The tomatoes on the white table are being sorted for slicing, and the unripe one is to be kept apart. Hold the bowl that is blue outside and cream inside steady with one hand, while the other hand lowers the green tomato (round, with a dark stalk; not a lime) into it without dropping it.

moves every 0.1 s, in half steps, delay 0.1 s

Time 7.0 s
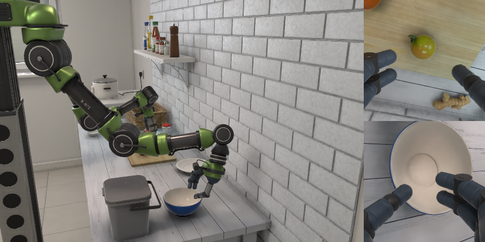C516 R511647519448581526471454584026t500478645i512521647m488521647e449598522 L453646700511599505451500587061t500540646i512462646m488462646e382614643

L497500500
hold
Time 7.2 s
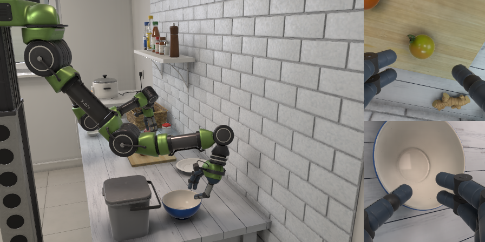C516 R511647519448581526471454584026t500478645i512521647m488521647e449598522 L453646700511599505452500588061t500540646i512462646m488462646e382614643

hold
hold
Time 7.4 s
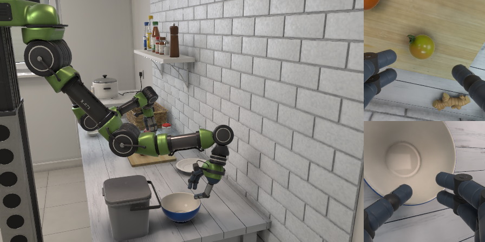C516 R511647519448581526471454584026t500478645i512521647m488521647e449598522 L453646700511599505452500588061t500540646i512462646m488462646e382614643

R497498500 L497498500
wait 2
R486490468498508494500 L502522499
R475484434494516489500 L506546498
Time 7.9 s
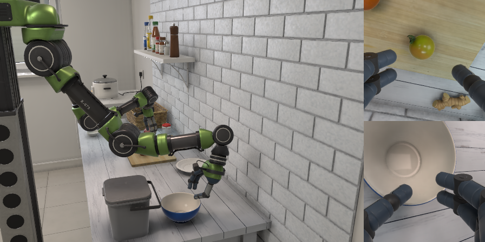C516 R511647519448581526471454584026t500478645i512521647m488521647e449598522 L453646700511599505452500588061t500540646i512462646m488462646e381614643

R468486409494522485500 L508564497
R466496405495522486500 L506566498t500496500i500503500m500503500
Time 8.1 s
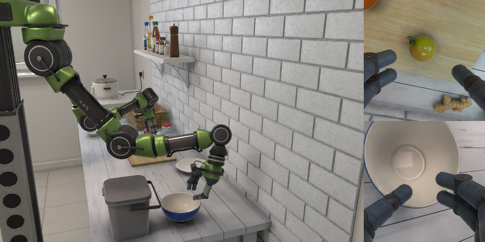C516 R510646514452583527473456586026t500478645i512521647m488521647e446600520 L454650700511599505452501588061t500540646i512462646m488462646e381614643

R471508419496518488500 L504558499t500497500i500502500m500502500
R477518440496514491500 L503548500t500497500i500503500m500503500
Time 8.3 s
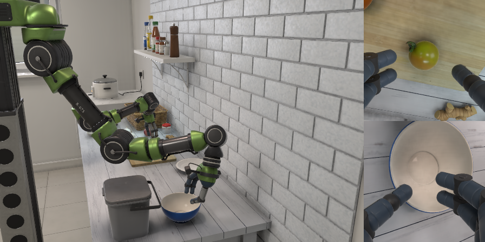C516 R507646503459586530479459589026t500478645i512521647m488521647e440604515 L455657700510599505452500588058t500538646i512463646m488463646e381614642

R482530466 L501534502t500490500i500510500m500510500
R483542490498504497500 L500524503t500488500i500512500m500512500
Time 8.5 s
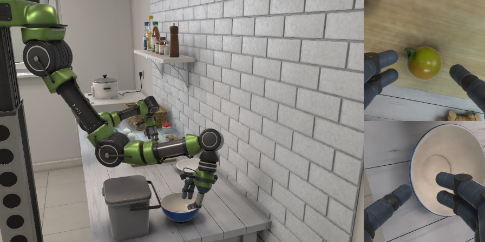C516 R505647499462587530481460590026t500478645i512521647m488521647e439604514 L455661700510599505452500588056t500537646i512464646m488464646e381614642

R484550505 L498512501t500498500i500501500m500501500
R484550509t500504500i500496500m500496500 Lt500495498i500504499m500504499
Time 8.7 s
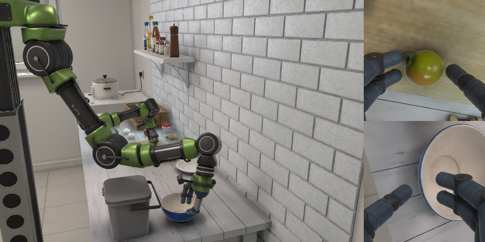C516 R504651498463588530482461590026t500478645i512521647m488521647e437606514 L455663700511599505452500588043t500530646i512470647m488470647e381614642

R487542510t500505500i500495500m500495500 Lt500499500i500501500m500501500
R490530507i500495500m500495500 Lt500494499i500505500m500504500
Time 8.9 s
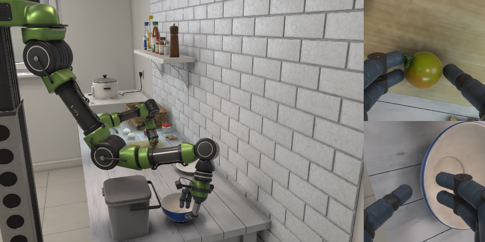C516 R503656498464588530482461590025t500478645i512520647m488520647e435607514 L455664700511599505452500588042t500530646i512470646m488470647e381614642

R494516505t500505500i500495500m500495500 Lt500492499i500506499m500506499
Rt500505500i500495500m500495500 Lt500490498i500506499m500508499
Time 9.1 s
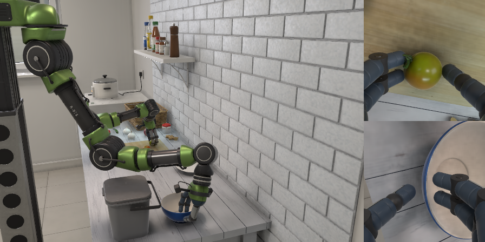C516 R502659499464588530482462590018t500482645i512517647m488517647e434607515 L455664700511599505452500588039t500528645i512473646m488471647e381614642

Rt500505500i500495500m500495500 Li500506499
Rt500505500i500495500m500495500 Lt500492498m500509498
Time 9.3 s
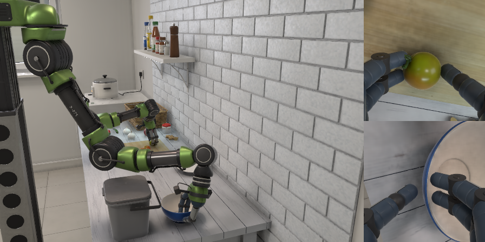C516 R502660499464588530482462590013t500485645i512514647m488514647e434607515 L455664700511599505452500588035t500526645i512475646m488471647e381614642

Rt500505500i500495500m500495500 Lt500492498
Rt500505500i500499500m500495500
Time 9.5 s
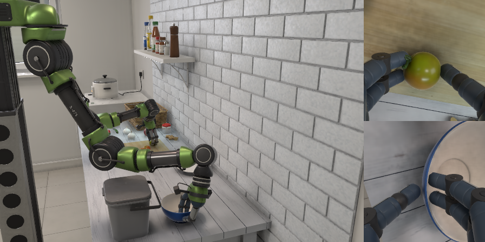C516 R502660499464588530482462591007t500488645i512512647m488512647e434608515 L455664700511599505452500588034t500525645i512475646m488472647e381614642

Rt500501499i500498499m500499499 Li500505499
Rt500503498i500495498m500497498
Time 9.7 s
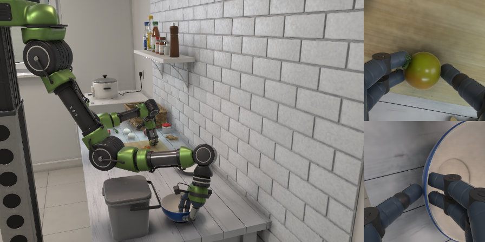C516 R502660499464588530482462591004t500490646i512511647m488510647e434608515 L455664700511599505452501588034t500525645i512476646m488472647e381614642

Rt500506497i500492497m500494497
Rt500508497m500493497
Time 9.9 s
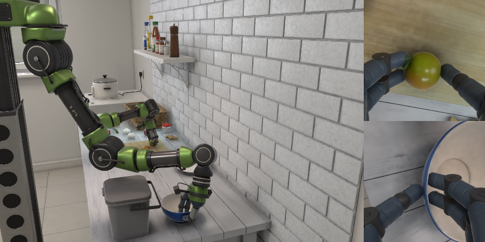C516 R502660499464588530482462591003t500490645i512511647m488510647e434608515 L455664700511599505452501588034t500525645i512476646m488472647e381614642

hold
Ri500493497
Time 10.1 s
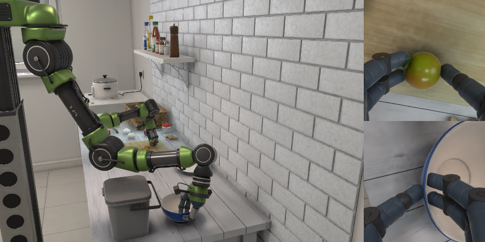C516 R502660499464588530482462591000t500492644i512510647m488509646e434608515 L455664700511599505452501588034t500525645i512476646m488472647e381614642

Rm500493498 L499486498
R500498503 L502472493
R499498506 L512454476
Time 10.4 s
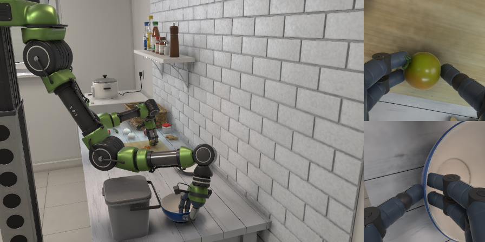C516 R502660499464588530482462591000t500492644i512510647m488509646e434608515 L455663700511599505452501588034t500525645i512476646m488472647e381614642

R500500510 L522442453
R501500514 L538438421500508500500
